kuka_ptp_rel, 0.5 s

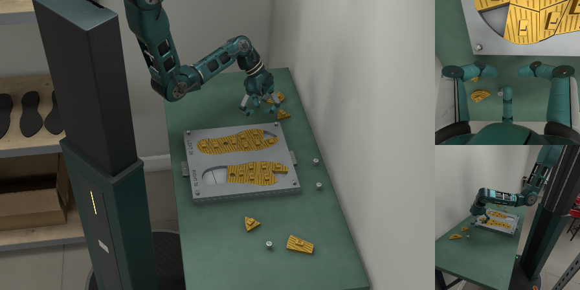R joints 6 5 93 -38 -80 -118, 428 -111 64, -3 -5 -100, -37 93 -3, 38, tips 0 -27 136, 24 14 136, -24 14 136. Torso joints 844. Base. Camera -733 -1008 1339, 52 49 -70, 68 -73 0

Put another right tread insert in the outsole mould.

PTP_REL {A1 -1.29, A2 15.57, A3 -24.17, A4 9.13, A5 19.50, A6 -15.25}
GRIP(38.4)
